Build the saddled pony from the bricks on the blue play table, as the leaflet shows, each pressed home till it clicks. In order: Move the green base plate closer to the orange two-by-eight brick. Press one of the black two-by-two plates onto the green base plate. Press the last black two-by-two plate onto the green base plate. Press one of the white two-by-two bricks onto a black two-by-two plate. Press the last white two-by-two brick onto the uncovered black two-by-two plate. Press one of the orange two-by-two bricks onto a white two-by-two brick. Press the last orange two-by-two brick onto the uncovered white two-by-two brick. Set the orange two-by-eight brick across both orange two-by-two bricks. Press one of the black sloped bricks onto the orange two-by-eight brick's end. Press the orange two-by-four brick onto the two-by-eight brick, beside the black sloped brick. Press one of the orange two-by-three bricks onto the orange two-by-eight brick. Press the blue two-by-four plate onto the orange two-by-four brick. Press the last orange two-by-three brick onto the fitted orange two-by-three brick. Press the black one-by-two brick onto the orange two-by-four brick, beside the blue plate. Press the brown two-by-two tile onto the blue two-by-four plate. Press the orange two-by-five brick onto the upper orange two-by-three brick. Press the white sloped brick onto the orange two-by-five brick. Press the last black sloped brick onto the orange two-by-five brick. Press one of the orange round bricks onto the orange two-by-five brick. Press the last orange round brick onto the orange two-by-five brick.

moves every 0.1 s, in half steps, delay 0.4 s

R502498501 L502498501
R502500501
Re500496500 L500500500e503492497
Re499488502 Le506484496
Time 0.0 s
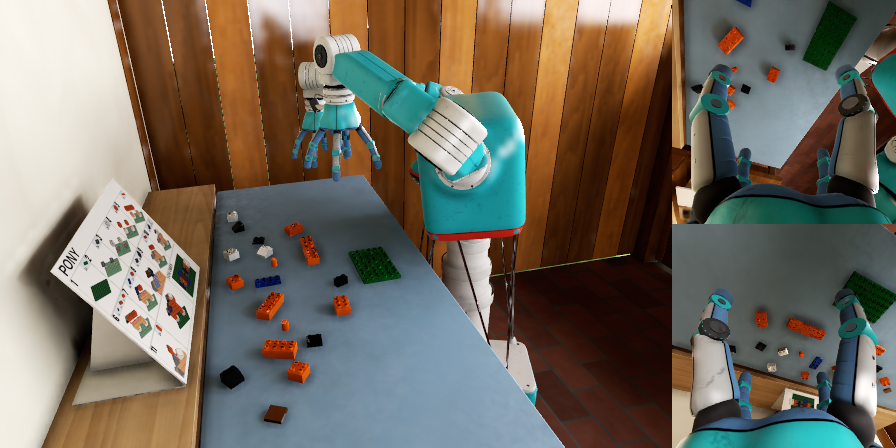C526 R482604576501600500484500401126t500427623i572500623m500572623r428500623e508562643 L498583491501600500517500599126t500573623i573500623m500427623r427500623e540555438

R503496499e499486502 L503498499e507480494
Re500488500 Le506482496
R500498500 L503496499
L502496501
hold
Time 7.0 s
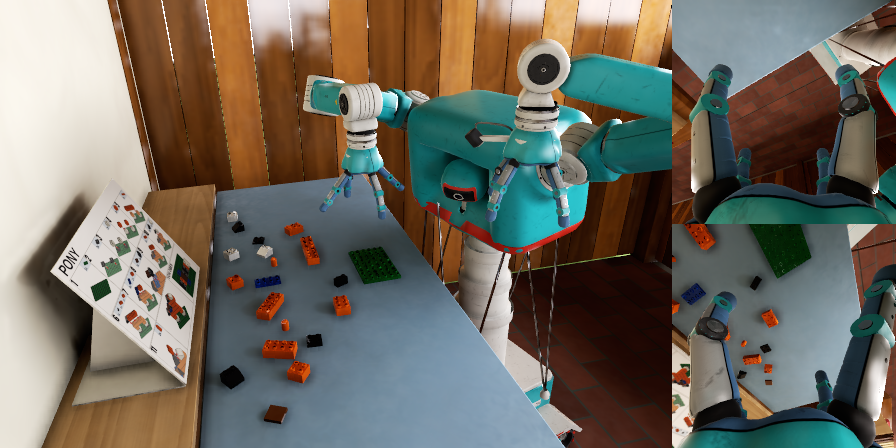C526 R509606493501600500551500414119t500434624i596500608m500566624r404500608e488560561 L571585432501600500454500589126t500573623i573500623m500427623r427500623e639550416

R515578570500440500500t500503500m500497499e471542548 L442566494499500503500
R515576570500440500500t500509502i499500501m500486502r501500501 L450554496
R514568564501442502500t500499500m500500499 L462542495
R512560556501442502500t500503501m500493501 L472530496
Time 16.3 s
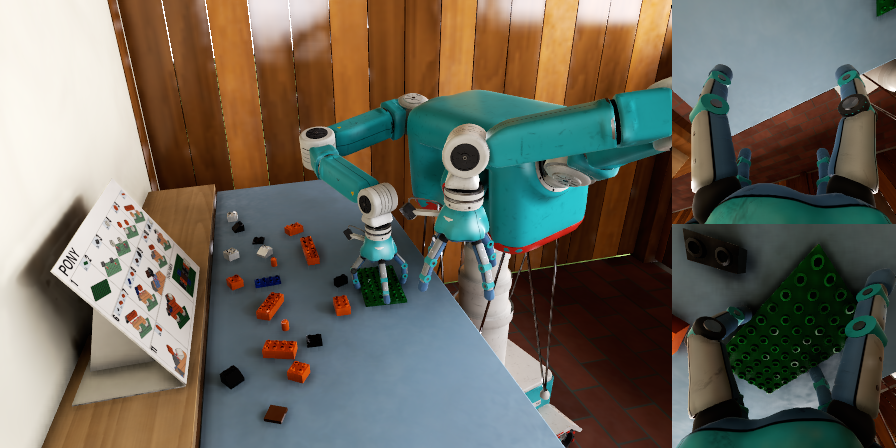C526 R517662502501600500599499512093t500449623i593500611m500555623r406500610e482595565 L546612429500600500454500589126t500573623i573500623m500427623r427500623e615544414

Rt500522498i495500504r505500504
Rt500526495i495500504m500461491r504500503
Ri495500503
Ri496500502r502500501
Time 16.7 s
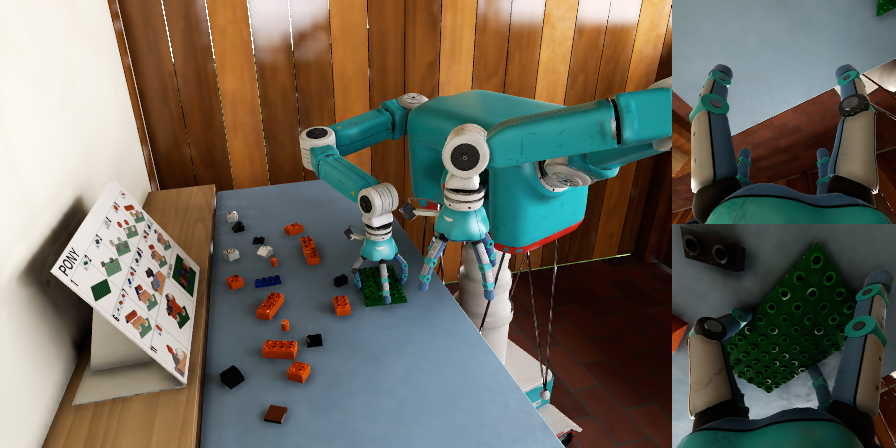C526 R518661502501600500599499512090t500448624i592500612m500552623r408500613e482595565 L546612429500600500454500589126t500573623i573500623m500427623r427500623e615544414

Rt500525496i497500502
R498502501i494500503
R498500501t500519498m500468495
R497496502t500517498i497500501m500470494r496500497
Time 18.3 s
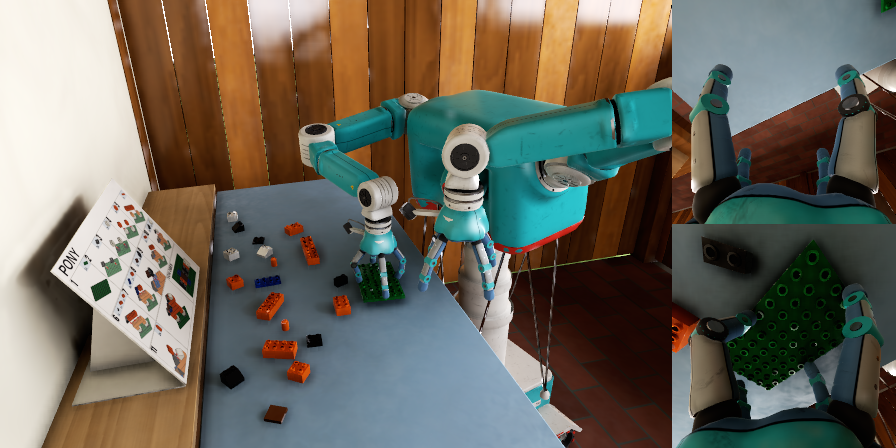C526 R517658502500600500599500512078t500454623i578500621m500545623r415500618e482592565 L546612429500600500454500589126t500573623i573500623m500427623r427500623e615544414

R475476565500464500500r505500503
R475494570500462500500
R476512564500462500500
R482524547500462500500
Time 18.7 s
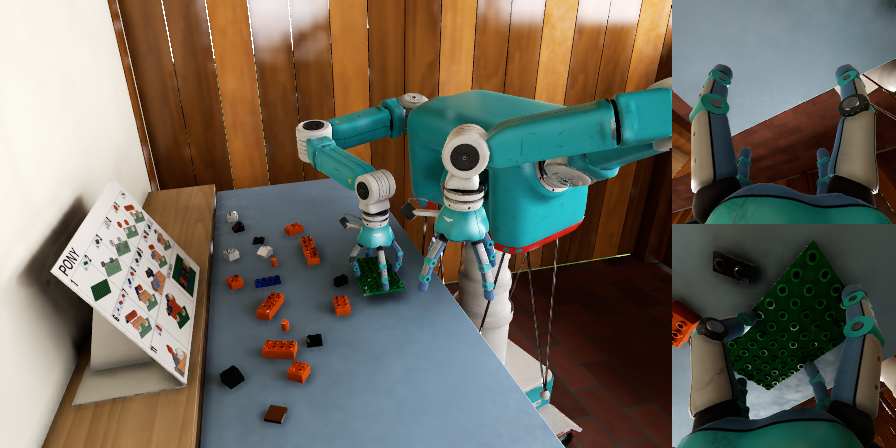C526 R516655505500600500598500519078t500454623i578500620m500545623r419500619e480590568 L546612429500600500454500589126t500573623i573500623m500427623r427500623e615544414

R488530531503462501500r501500500
R495526515503472501500
R500520504500486500500
R501512502r503500501
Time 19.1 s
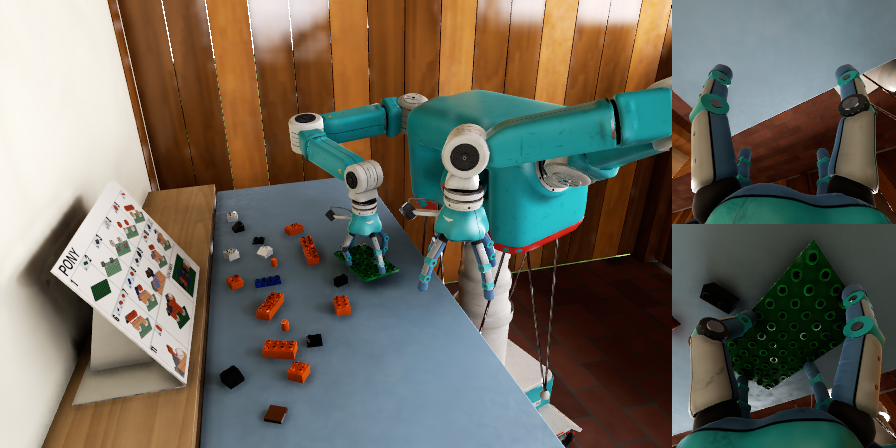C526 R510654521500600499587500549078t500454623i578500620m500545623r422500621e474589582 L546612429500600500454500589126t500573623i573500623m500427623r427500623e615544414

R502504499
hold
hold
hold
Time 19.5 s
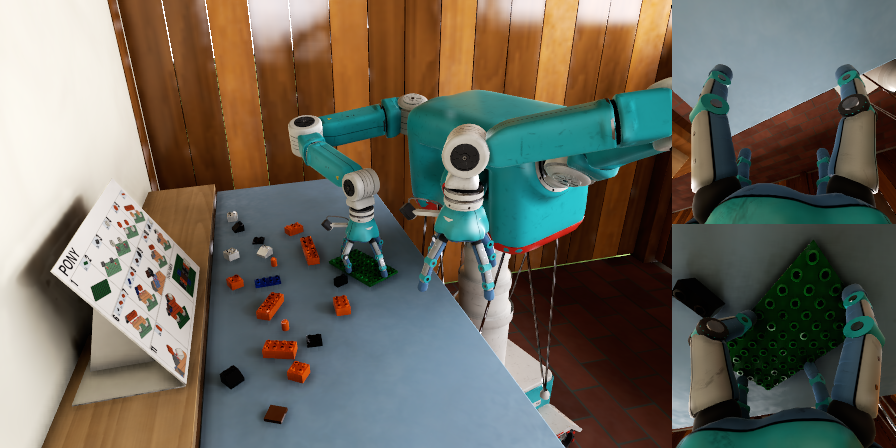C526 R509660523500600500577500564078t500454623i578500620m500545623r421500620e473592585 L546612429500600500454500589126t500573623i573500623m500427623r427500623e615544414

Rt500513499i499500501m500480497r501500501
Rt500501500i500500501m500500501r499500500
Rt500498500i499500500m500502500r501500500
Rt500497500i501500499m500503500r501500500
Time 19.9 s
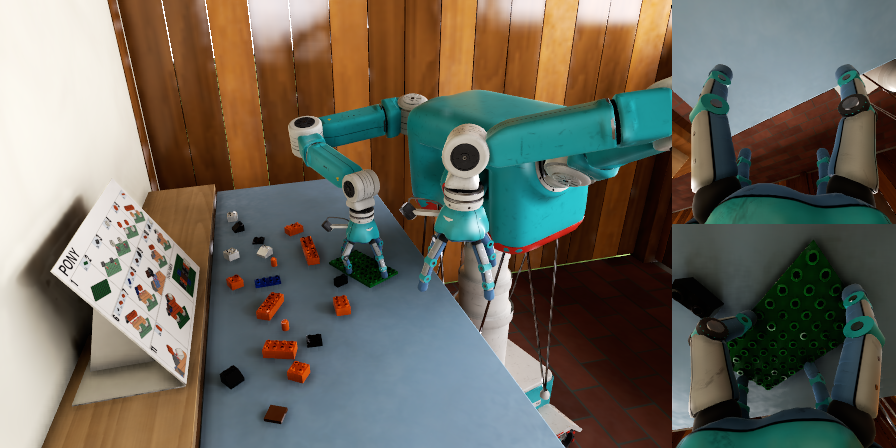C526 R509660523500600500577500563078t500454623i578500620m500545623r422500620e473592585 L546612429500600500454500589126t500573623i573500623m500427623r427500623e615544414

Rt500496500i499500500m500504500
Rt500492500i505500497m500510500r495500497
Rt500487500i510500494m500515500r488500493
R501500502t500488499i511500493m500515499r487500492
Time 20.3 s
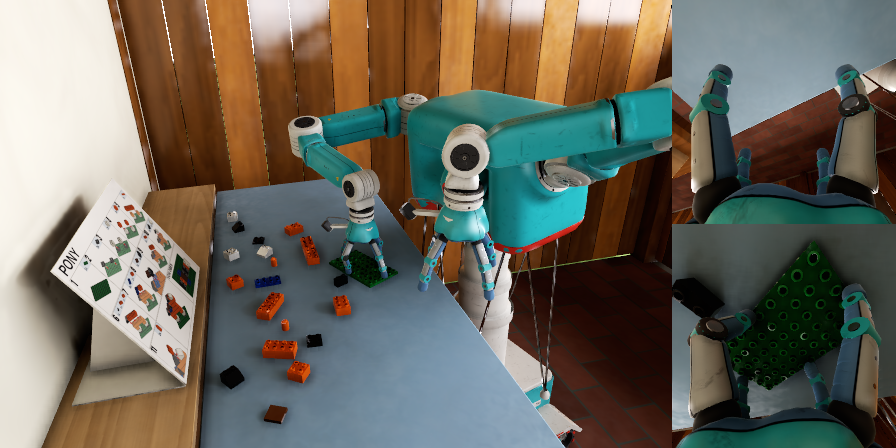C526 R509660523500600500577500563080t500453623i578500621m500546623r422500621e473592585 L546612429500600500454500589126t500573623i573500623m500427623r427500623e615544414

Rt500496500i509500494m500506499
Rt500501500i507500495m500499500r493500495
Rt500503500i505500496r495500496
R500496500t500502500i504500497r496500497
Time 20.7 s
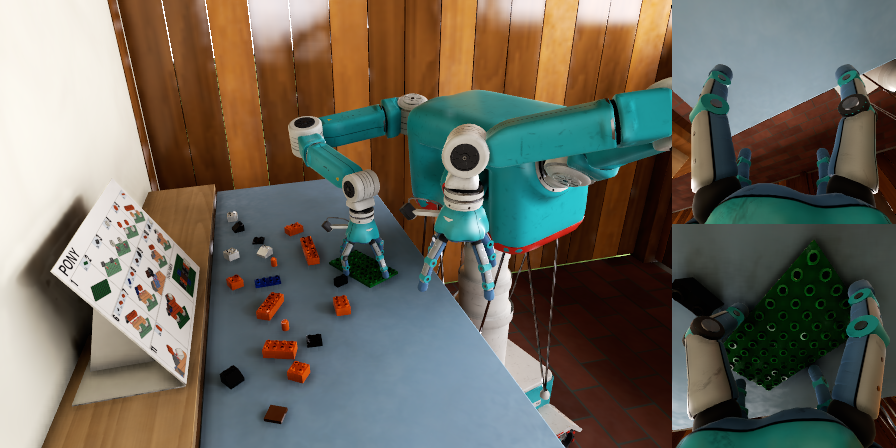C526 R509661523500600500577500563101t500442623i584500617m500557624r415500616e473592585 L546612429500600500454500589126t500573623i573500623m500427623r427500623e615544414

Ri503500498r497500498
hold
R501490502i502500499
R503478501
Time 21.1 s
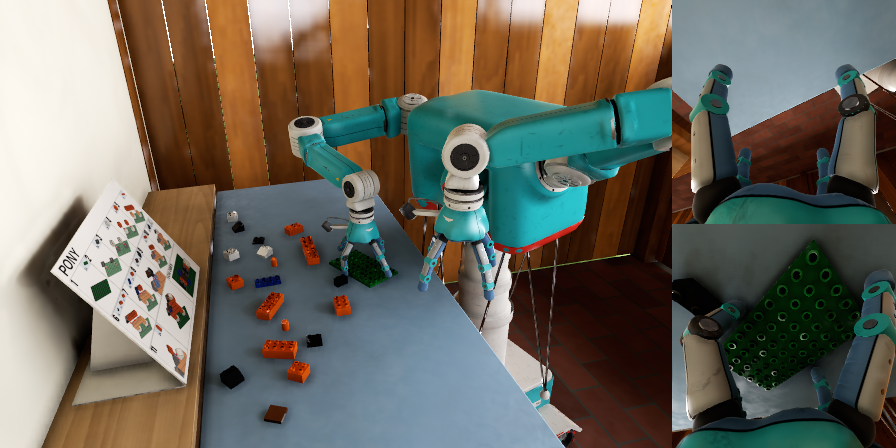C526 R509661523500600500577500563105t500441623i592500611m500559623r407500611e473592585 L546612429500600500454500589126t500573623i573500623m500427623r427500623e615544414

R503470501
R501468502500498500500
R501474502
hold
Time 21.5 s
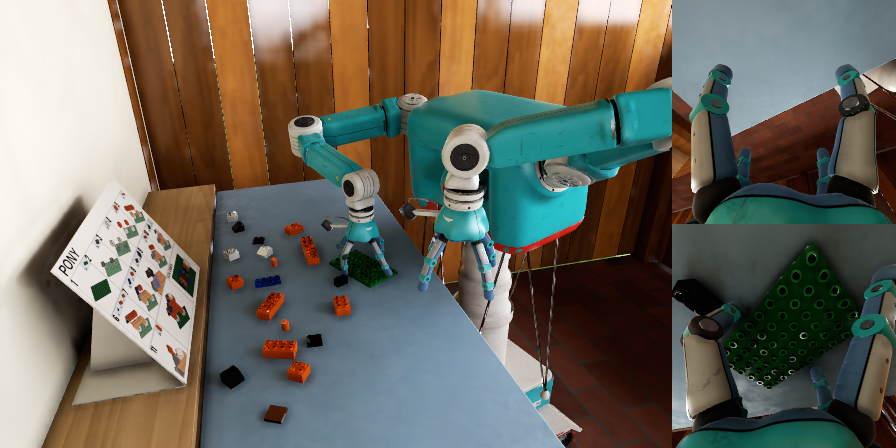C526 R508659523500600500577500563103t500442623i596500608m500558623r404500609e473592585 L546612429500600500454500589126t500573623i573500623m500427623r427500623e615544414

hold
hold
hold
E498500
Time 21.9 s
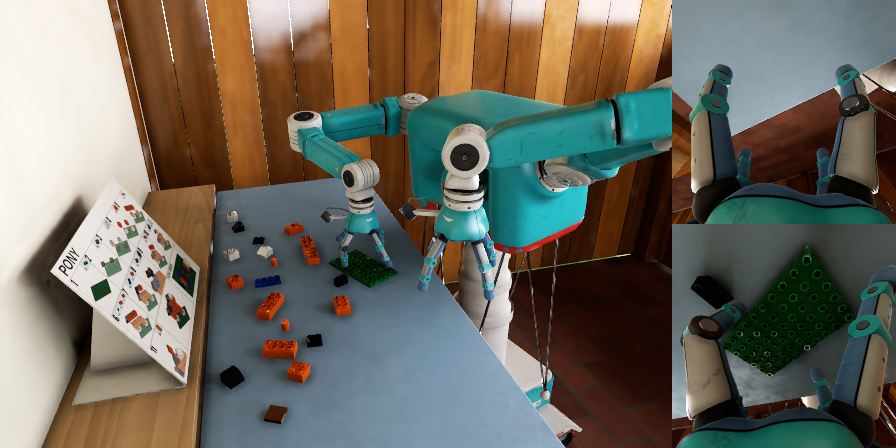C526 R509654523500600500577500564103t500442623i595500609m500558623r405500609e473588586 L546612429500600500454500589126t500573623i573500623m500427623r427500623e615544414

E482497
E453491
E419484
E392479
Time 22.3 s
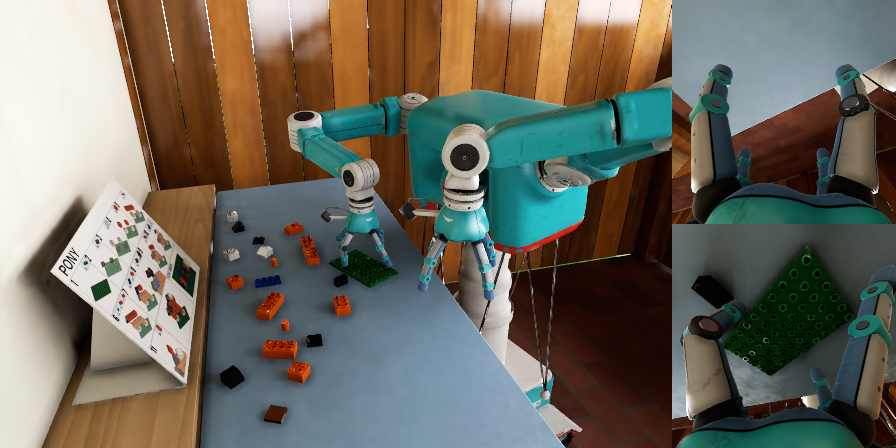C526 R509654523500600500577500564103t500442623i595500610m500558623r405500609e473588586 L546612429500600500454500589126t500573623i573500623m500427623r427500623e615544414

E379477
E384478
E406482
E440488
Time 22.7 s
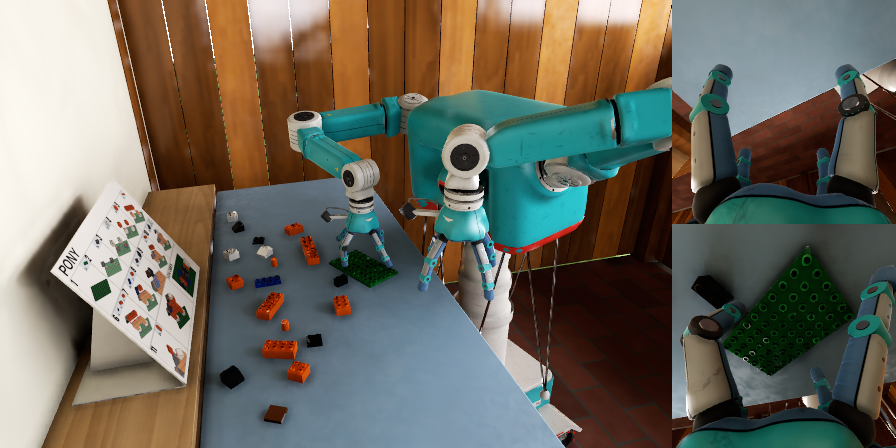C526 R509654523500600500577500564103t500442623i595500610m500558623r405500609e473588586 L546612429500600500454500589126t500573623i573500623m500427623r427500623e615544414

hold
hold
hold
hold
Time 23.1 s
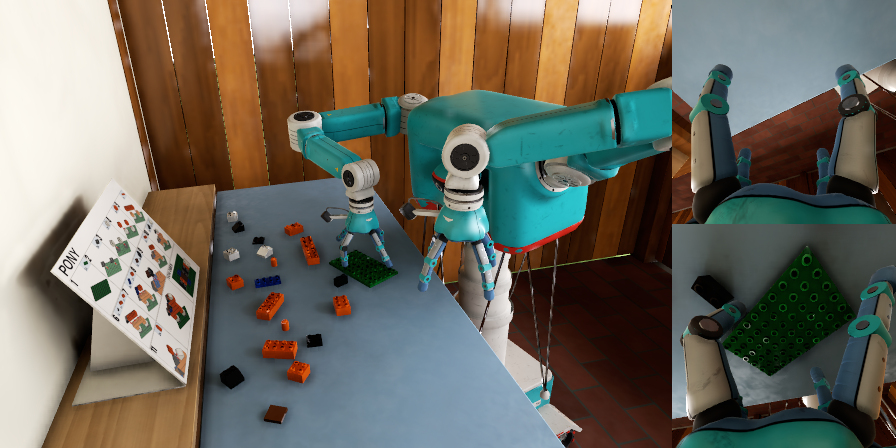C526 R509654523500600500577500564103t500442623i595500610m500558623r405500609e473588586 L546612429500600500454500589126t500573623i573500623m500427623r427500623e615544414

hold
hold
R483490510500518500500t500503500m500497500
R463482524500538500500t500512500m500489500
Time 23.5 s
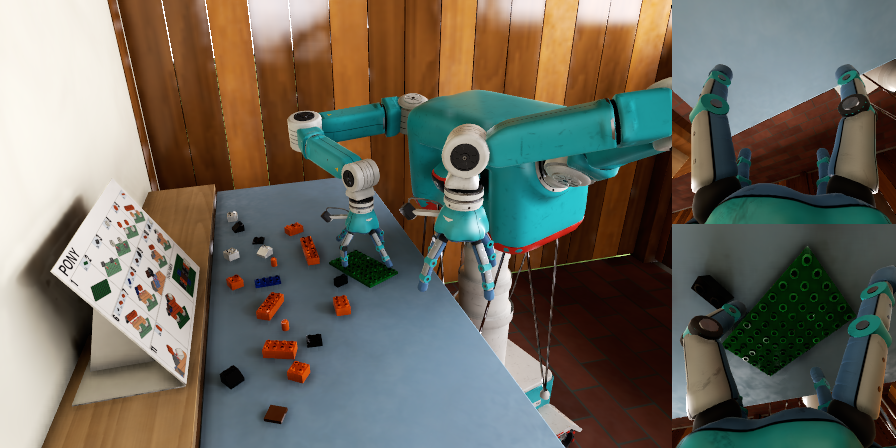C526 R509654523500600500577500564103t500442623i595500610m500558623r405500609e473588586 L546612429500600500454500589126t500573623i573500623m500427623r427500623e615544414

R441484539500556500500m500489500e489482561
R421490550500570500500t500508500m500489500
R409492557500576502500t500504500m500488496
R404492560500576500500t500504500m500488493
R402492562500576500500t500505498m500487489
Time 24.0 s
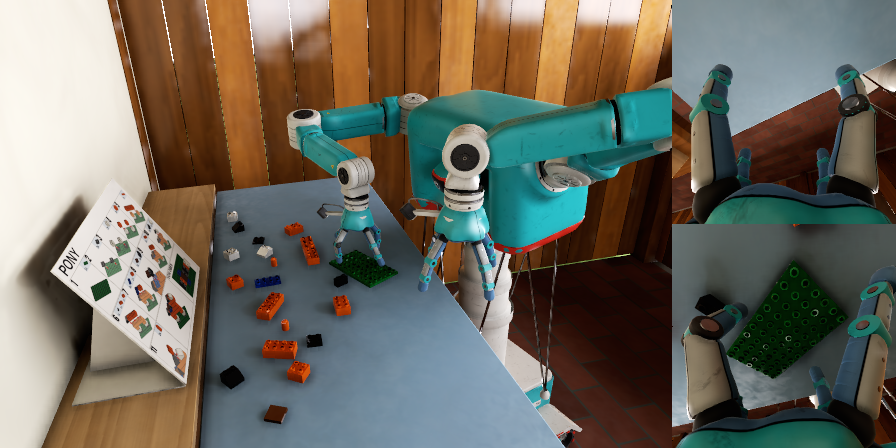C526 R504652526500600500585500552095t500446623i595500610m500555623r405500609e472587590 L546612429500600500454500589126t500573623i573500623m500427623r427500623e615544414

R402494562500576500500t500507495m500489491
R402494562500576500500t500510492m500496495
R402492562500576502500t500512490m500497498
R402492560500574502500t500509496m500497498e510486542
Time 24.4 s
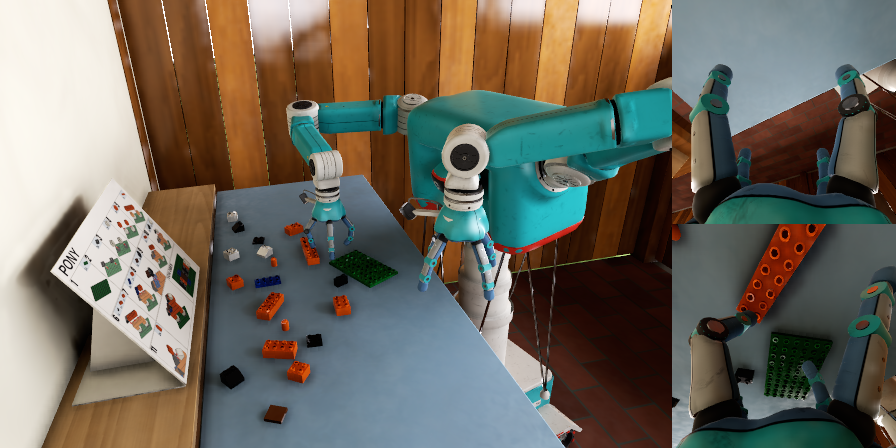C526 R485651537500600500600500500070t500455623i595500610m500539620r405500609e471584608 L546612429500600500454500589126t500573623i573500623m500427623r427500623e615544414

R405494558500574500500t500505500i499500501m500489495r501500501
R414494555500576500500t500497501i501500499m500499500r499500499
R424496547500576500500t500499497
R439498538500574502500t500501497
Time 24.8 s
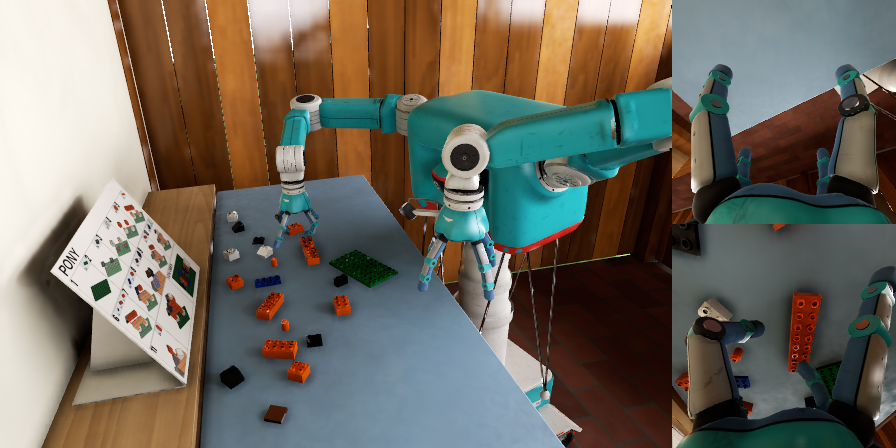C526 R463650551500600500583500444049t500467615i595500610m500530611r405500609e473583622 L546612429500600500454500589126t500573623i573500623m500427623r427500623e615544414

R451500531501570502500t500502499m500500501
R468506521502548500500t500504499i499500500m500492497r501500500
R485510511500524500500t500501499i502500498m500501500r499500499
R495508505i503500497m500503501r497500497
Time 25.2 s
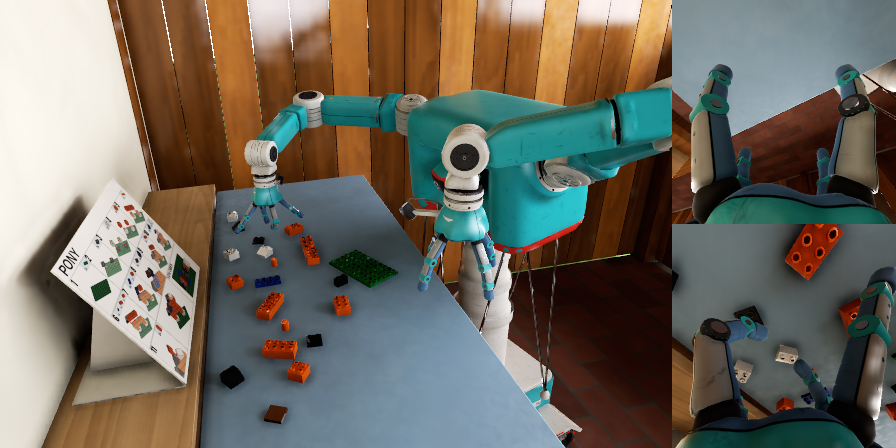C526 R443649562501600500538499407043t500469613i595500610m500526610r405500610e474582627 L546612429500600500454500589126t500573623i573500623m500427623r427500623e615544414

R500502502500502502500i503500497r498500498
R502500499i503500497r497500497
hold
hold
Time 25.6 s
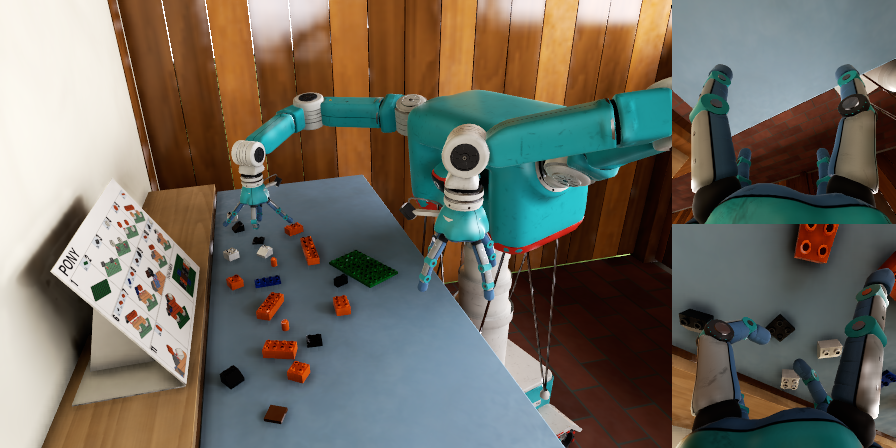C526 R435651567500600500501500400037t500473611i593500612m500523609r407500611e474584627 L546612429500600500454500589126t500573623i573500623m500427623r427500623e615544414

hold
R500510502
R498524501500498500500
R498536501e498514493
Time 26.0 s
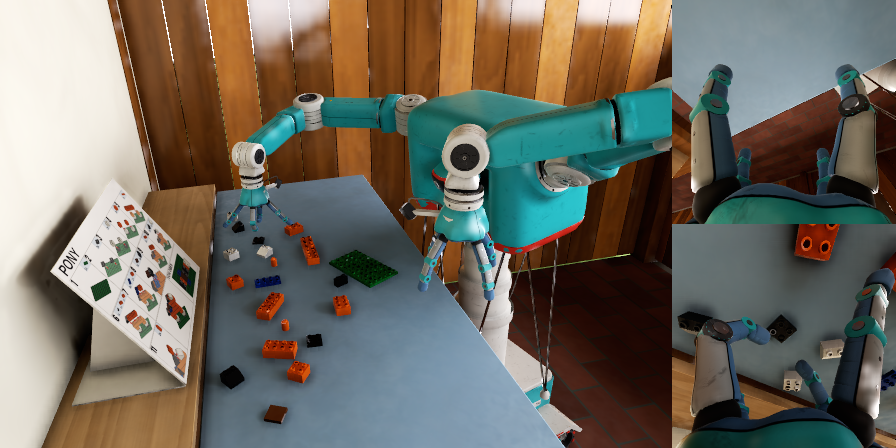C526 R435652567500600500500500400042t500472611i593500611m500528611r407500611e474584627 L546612429500600500454500589126t500573623i573500623m500427623r427500623e615544414

R498540501e498514491
R498536500
R500530500
R501522502
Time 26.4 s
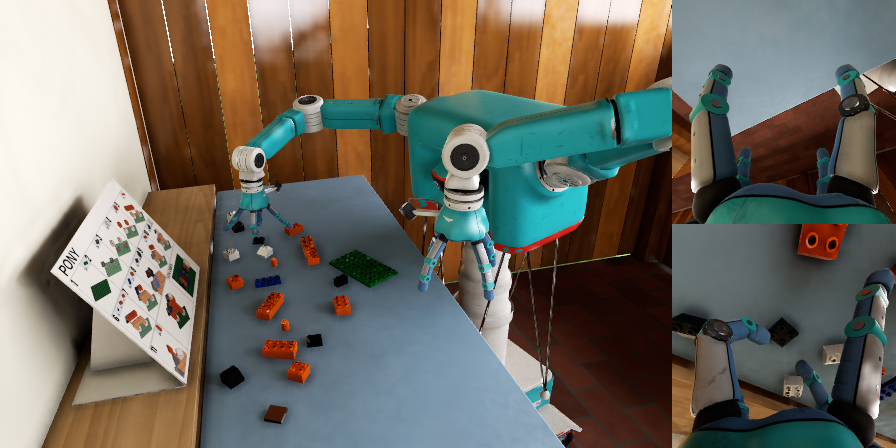C526 R434656567500600500501500400042t500472611i593500611m500528611r407500611e474585627 L546612429500600500454500589126t500573623i573500623m500427623r427500623e615544414

R502514500
R502506500
Rt500500501i505500496
hold
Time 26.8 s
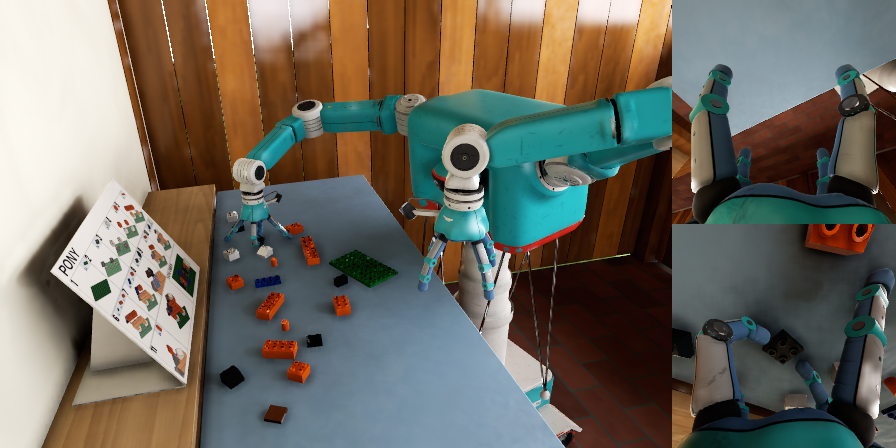C526 R434664567500600500501500400042t500472611i593500611m500528611r407500611e474589625 L546612429500600500454500589126t500573623i573500623m500427623r427500623e615543414

Ri504500496
Rt500505501i500500499m500497501r497500497
Ri499500501m500496501
hold
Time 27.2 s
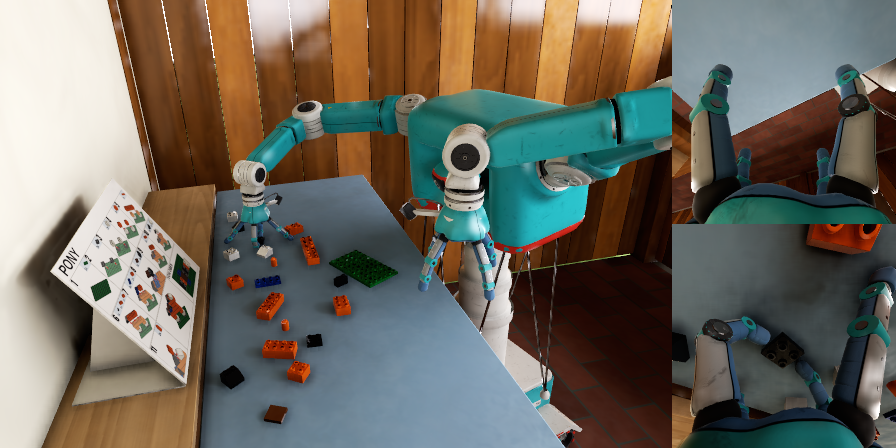C526 R434665567500600500501500400041t500472610i596500609m500527610r407500611e474590625 L546612429500600500454500589126t500573623i573500623m500427623r427500623e615543414

Rt500503501m500496501
Rm500496501
Rt500503501m500496501
Rm500496501
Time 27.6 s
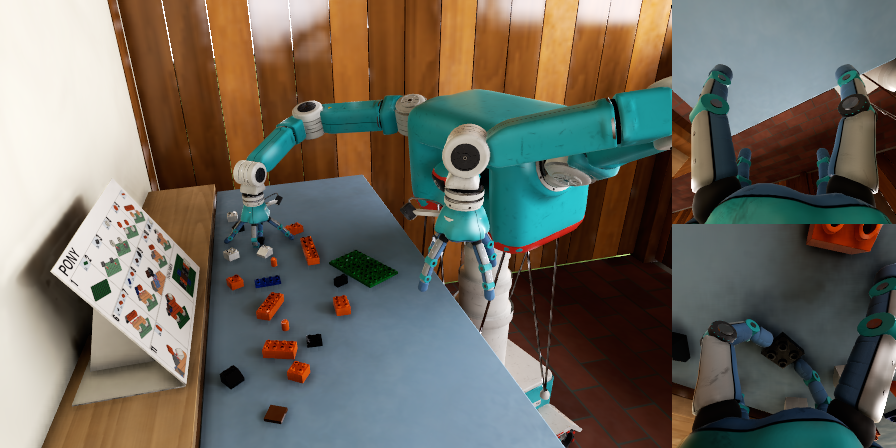C526 R434665567499600500501500400036t500476611i597500608m500525610r407500611e474590625 L546612429500600500454500589126t500573623i573500623m500427623r427500623e615543414

Rt500501499i499500501m500496498r497500497
Rt500507495i497500503m500488492r499500499
Rt500512492i495500504m500481487r502500501
R502500500t500513492i494500505m500480487r504500503
R502494500t500514492r505500504
